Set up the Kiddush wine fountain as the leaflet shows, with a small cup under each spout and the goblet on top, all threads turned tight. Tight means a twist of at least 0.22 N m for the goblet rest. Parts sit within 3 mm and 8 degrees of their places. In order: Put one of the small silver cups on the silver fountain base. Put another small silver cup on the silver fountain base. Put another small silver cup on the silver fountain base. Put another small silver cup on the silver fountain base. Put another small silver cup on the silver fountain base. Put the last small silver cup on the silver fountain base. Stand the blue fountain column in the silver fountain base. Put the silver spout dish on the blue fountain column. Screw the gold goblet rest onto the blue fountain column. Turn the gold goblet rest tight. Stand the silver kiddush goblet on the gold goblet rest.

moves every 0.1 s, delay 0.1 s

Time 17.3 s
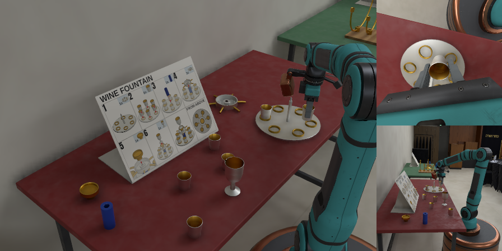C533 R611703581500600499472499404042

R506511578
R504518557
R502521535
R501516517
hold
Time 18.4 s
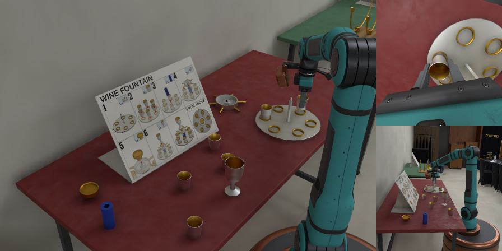C533 R612711604500600500473500404042

R501513498
R501509498
hold
hold
hold
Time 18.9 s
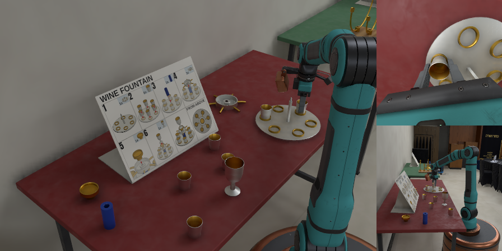C533 R612715603500600500473500404042

R500500500500500500522
hold
hold
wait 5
R501498498
hold
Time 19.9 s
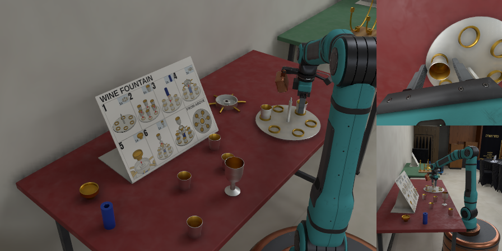C533 R612716604500600500473500404064

hold
hold
R500485499
R500469499
R499447498500497500500
R496435496500493500500
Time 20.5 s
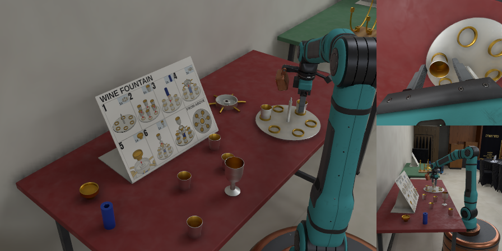C533 R612710603500600500473500404064

R491434493500488500500
R484444488500482500500
R473462481500476500500
R460479474500471500500
R446491466500464501500
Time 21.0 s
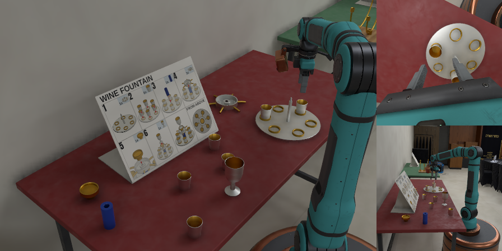C533 R606689599501600500495500400064

R436496459499458501500
R430498455499454501500
R427499453499452500500
R425499452500452501500
R425500452500452501500
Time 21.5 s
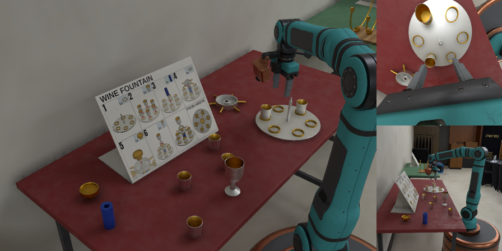C533 R579687583501600500552500414064

R425499452500451501500
R425500452499451501500
R425499452499451501500
R425499452499452501500
R427499453499453501500
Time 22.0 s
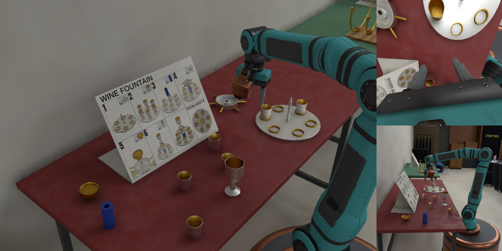C533 R549687565501600501594499466064

R432501456499457501500
R444505464499465501500
R457513472499474501500
R472528481499483501500
R483543488499488501500
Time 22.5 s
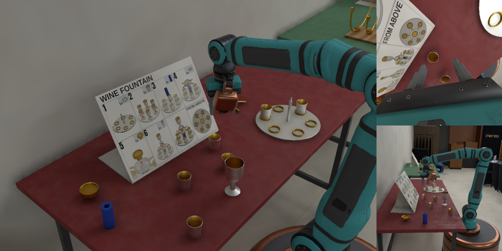C533 R525690550501600500599499516064

R491546494
R496540497
R499525498
hold
hold
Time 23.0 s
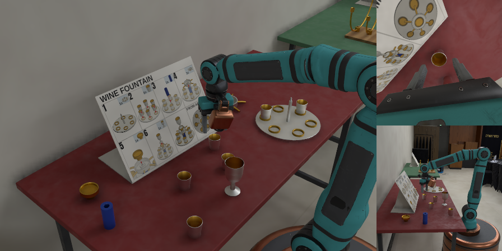C533 R522705548500600500597500524064

hold
hold
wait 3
R501517500
R501533500
R501538500
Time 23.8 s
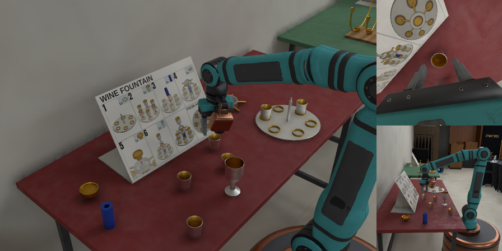C533 R522708548500600500597500524064

R501530500
R501517499
hold
hold
hold
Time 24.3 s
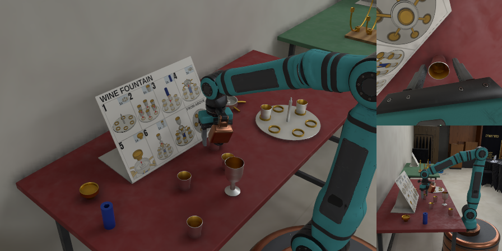C533 R522718548500600500597500524064

R500499500500500500465
hold
hold
hold
hold
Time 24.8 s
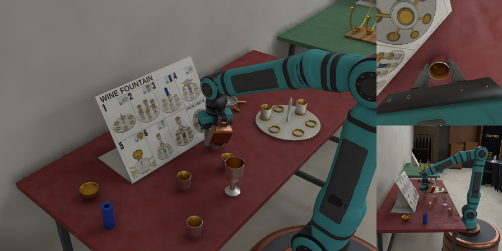C533 R522718548500600499597500524043

hold
R501485499
R502471500
R505455503501503500500
R509448507501507500500
R517456515500511500500
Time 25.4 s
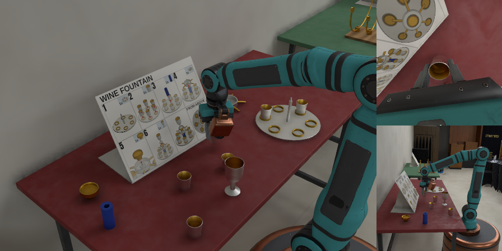C533 R523707549500600500598500521043

R526469523500514500500
R539484534500518500500
R550492544500523500500
R559497551500526500500
R563499555501528499500
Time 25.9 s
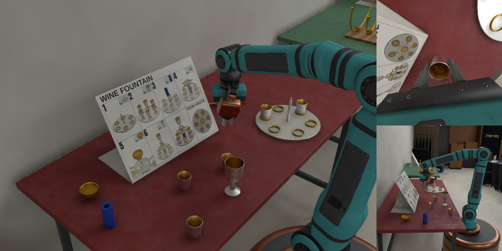C533 R538699563499600499600501495043

R565499556501529499500
R566499557501529499500
R567500557501529499500
R567499557501529499500
R566500557501529499500
